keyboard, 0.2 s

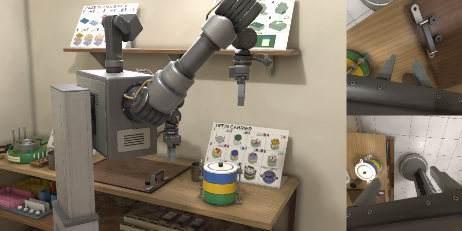R 236 200 1327, 0 100 0, -20 0 -98, 110. L -9 559 1803, 0 100 0, -37 0 93, 38. Camera 715, 0 19 98, 100 0 0

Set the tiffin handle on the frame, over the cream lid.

L> a34 f16 w21 q20
